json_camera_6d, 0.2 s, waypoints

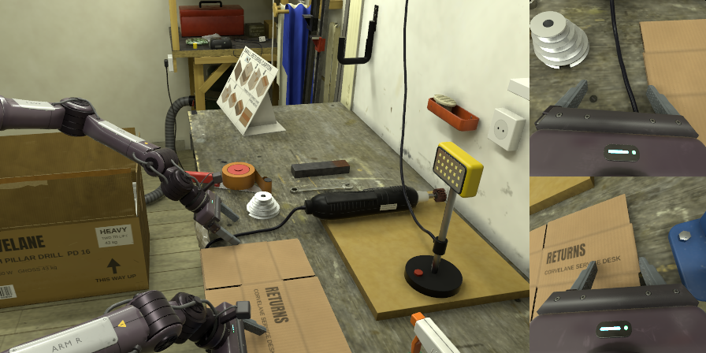R -5 341 904, 66 48 57, 16 66 -73, 75. L -85 147 1288, 70 60 39, 7 48 -87, 106. Base. Camera 765, 1 -88 -48
{"right": {"position": [-0.005, 0.341, 0.904], "rotation": [0.732, -0.576, -0.363, 0.156, 0.661, -0.734], "gripper": 0.075}, "left": {"position": [-0.085, 0.147, 1.288], "rotation": [0.711, -0.639, -0.296, 0.069, 0.481, -0.874], "gripper": 0.106}, "base": [0.000, 0.000, 0.000]}

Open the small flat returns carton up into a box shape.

{"right": {"position": [-0.009, 0.325, 0.921], "rotation": [0.739, -0.566, -0.365, 0.193, 0.697, -0.690], "gripper": 0.070}, "left": {"position": [-0.081, 0.161, 1.284], "rotation": [0.716, -0.633, -0.294, 0.069, 0.483, -0.873], "gripper": 0.110}, "base": [0.000, 0.000, 0.000]}
